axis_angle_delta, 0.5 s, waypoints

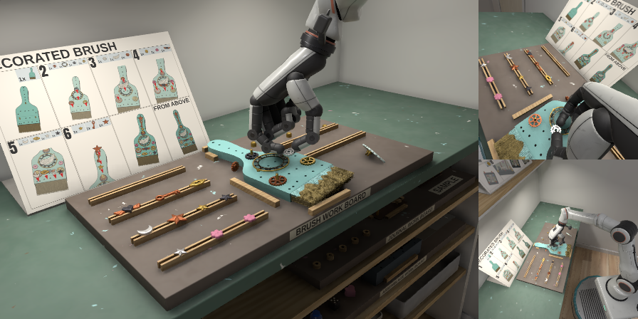R 461 -385 874, -27 20 -94, 96 13 -24, 4, tips 24 48 155, 26 83 157, 9 63 92, -14 60 82, -31 58 74. Base. Camera 183 320 1205, 44 -80 -41, -89 -46 -4

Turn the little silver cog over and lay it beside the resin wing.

position: -2.9 -4.4 0.0; rotation: 0.08 0.35 -0.93 21.8; gripper: 0.1; thumb: 0.1 0.9 -0.4; index: 0.1 -0.7 -0.2; middle: 0.0 0.1 -0.3; ring: 0.0 0.1 -0.2; little: 0.0 0.1 -0.2
base: 0.0 0.0 0.0
